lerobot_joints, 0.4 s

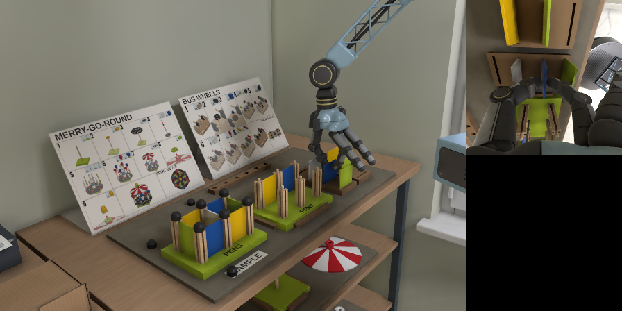R joints 21 58 40 101 -51 47 -156, 701 80 91, -9 -3 -100, -92 -38 9, 9, tips 0 -17 175, 30 125 157, 0 15 178, -30 125 157. Torso joints 618. Camera -377 848 627, 86 -36 -36, -40 -91 -5
{"j1.pos": 20.9, "j2.pos": 58.2, "j3.pos": 39.6, "j4.pos": 101.2, "j5.pos": -51.1, "j6.pos": 46.7, "j7.pos": -156.0, "grip.pos": 6, "thumb_x.pos": 0.0, "thumb_y.pos": -17.1, "thumb_z.pos": 175.4, "index_x.pos": 30.3, "index_y.pos": 125.0, "index_z.pos": 156.7, "middle_x.pos": 0.0, "middle_y.pos": 14.9, "middle_z.pos": 177.8, "ring_x.pos": -30.3, "ring_y.pos": 125.1, "ring_z.pos": 156.6, "t1.pos": 618.4}

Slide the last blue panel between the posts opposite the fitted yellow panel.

{"j1.pos": 20.8, "j2.pos": 58.5, "j3.pos": 39.4, "j4.pos": 101.2, "j5.pos": -51.4, "j6.pos": 46.3, "j7.pos": -155.8, "grip.pos": 0, "thumb_x.pos": 0.0, "thumb_y.pos": -10.3, "thumb_z.pos": 175.4, "index_x.pos": 30.3, "index_y.pos": 125.5, "index_z.pos": 156.2, "middle_x.pos": 0.0, "middle_y.pos": 7.1, "middle_z.pos": 177.9, "ring_x.pos": -30.3, "ring_y.pos": 125.1, "ring_z.pos": 156.7, "t1.pos": 618.5}
